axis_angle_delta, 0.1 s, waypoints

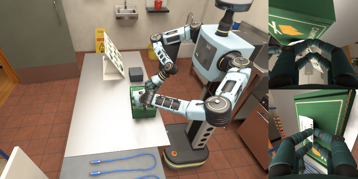R 437 -5 124, 62 -2 -78, -78 2 -63, 0, tips 19 -6 130, 19 5 130, -19 5 130, -19 -7 130. L 520 91 132, 16 -69 -71, 97 23 0, 0, tips 19 6 130, 19 -7 130, -19 -6 130, -19 7 130. Base. Camera 636 775 834, -10 -74 -66, -99 12 2

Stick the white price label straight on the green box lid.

right position: -0.5 0.0 -0.7; rotation: -0.13 -0.99 0.01 1.1; thumb: 0.0 0.8 -0.4; index: 0.0 -1.1 -0.6; middle: 0.0 -1.3 -0.7; ring: 0.0 1.4 -0.7
left position: -0.1 -7.3 -1.0; rotation: 0.75 0.50 -0.44 0.9; gripper: 0.0; thumb: 0.0 -0.3 0.0; index: 0.0 0.3 -0.1; middle: 0.0 0.3 -0.1; ring: 0.0 -0.3 -0.1
base: 0.0 0.0 0.0
